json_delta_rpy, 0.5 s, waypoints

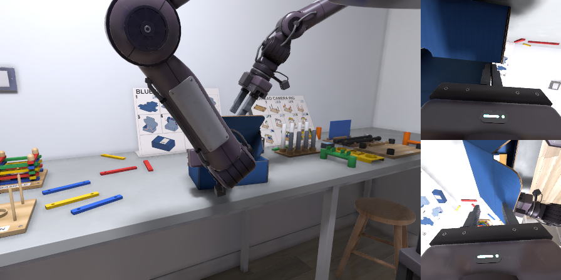R 458 175 226, 11 49 -86, -97 -15 -21, 50. L 431 295 99, 96 17 -22, -18 98 -2, 2. Base. Camera -314 363 302, 97 -13 -21, -13 -99 1

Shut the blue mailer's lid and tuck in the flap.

{"right": {"position": {"x": -20.5, "y": -2.3, "z": -25.0}, "rotation": {"roll": 0.0, "pitch": -0.1, "yaw": -0.1}, "grip": 0.46}, "left": {"position": {"x": 0.3, "y": -0.6, "z": -1.6}, "rotation": {"roll": -0.5, "pitch": 0.9, "yaw": 0.0}, "grip": 0.00}, "base": {"forward": 0.0, "left": 0.7, "turn_left": 0.0}}
